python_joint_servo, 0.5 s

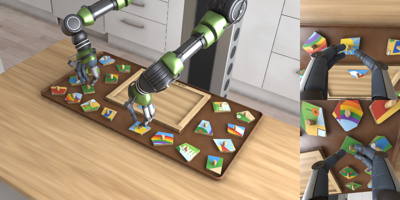R joints 20 1 75 39 -87 71, 439 -275 54, 0 0 -100, -11 -99 0, 20, tips 0 -19 146, 12 18 147, -12 18 147. L joints -15 18 52 43 -69 85, 521 26 53, 0 0 -100, -9 -100 0, 20, tips 0 19 146, 12 -18 146, -12 -18 147. Torso joints 779. Base. Camera 1420 594 963, -68 -40 -61, -53 85 4
right.servo_j([0.342, 0.024, 1.303, 0.678, -1.524, 1.237])
right.gripper.move(0.020)
right.move_thumb(0.000, -0.019, 0.146)
right.move_index(0.012, 0.018, 0.147)
right.move_middle(-0.012, 0.018, 0.147)
left.servo_j([-0.270, 0.318, 0.911, 0.747, -1.197, 1.475])
left.gripper.move(0.020)
left.move_thumb(0.000, 0.019, 0.146)
left.move_index(0.012, -0.018, 0.146)
left.move_middle(-0.012, -0.018, 0.147)
torso.move(0.779)
base.move(0.000, 0.000, 0.000)

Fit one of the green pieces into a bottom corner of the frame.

right.servo_j([0.342, 0.045, 1.216, 0.681, -1.473, 1.195])
right.gripper.move(0.003)
right.move_thumb(0.000, -0.010, 0.146)
right.move_index(0.012, 0.009, 0.147)
right.move_middle(-0.012, 0.009, 0.147)
left.servo_j([-0.271, 0.317, 0.912, 0.747, -1.197, 1.474])
left.move_middle(-0.012, -0.017, 0.147)
